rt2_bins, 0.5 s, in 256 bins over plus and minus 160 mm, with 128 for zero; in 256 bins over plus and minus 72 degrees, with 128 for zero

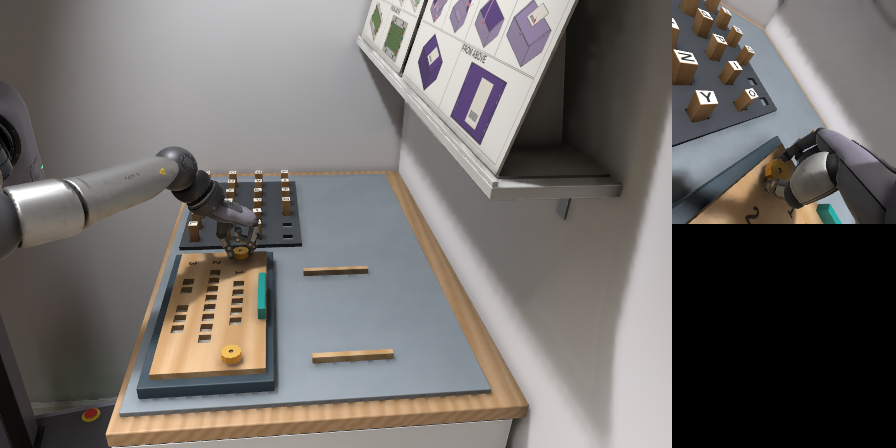R 472 -218 52, 0 0 -100, 100 6 0, 11, tips 10 24 104, 13 56 105, 5 38 53, -8 36 47. Base. Camera 389 -1061 552, 26 84 -47, 96 -28 3

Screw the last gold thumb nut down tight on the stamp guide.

0 128 127 128 128 128 134 197 118 96 140 124 154 138 128 128 128 128 128 128 128 128 128
